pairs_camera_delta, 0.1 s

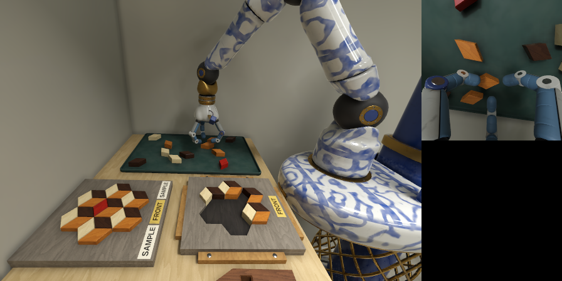R -22 3 733, -5 91 41, -96 -15 22, 44, tips 0 -30 133, 25 15 132, -26 15 132. Base. Camera 338, 5 -91 -41

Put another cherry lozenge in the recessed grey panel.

position x=-1 y=+10 z=+4 rotation rx=+0.4 ry=+0.3 rz=+0.5 grip=-1 thumb thumb_x=+0 thumb_y=+1 thumb_z=+0 index index_x=+0 index_y=+0 index_z=+0 middle middle_x=+0 middle_y=+0 middle_z=+0 | base forward=+0 left=+0 turn_left=+0.0
